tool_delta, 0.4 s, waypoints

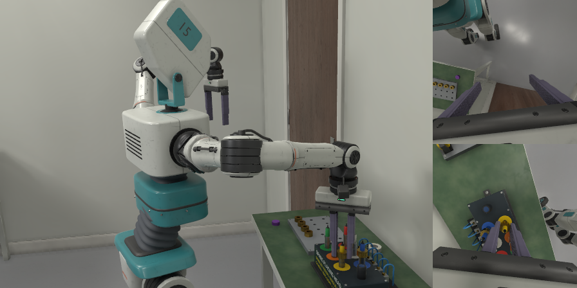R 295 542 1016, 0 100 0, -91 0 41, 26. L -12 309 1733, 0 100 0, -46 0 89, 128. Base. Camera 652, -1 23 97, 100 5 0

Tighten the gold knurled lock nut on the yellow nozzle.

R500499500500500534515 L500500500 B500500500
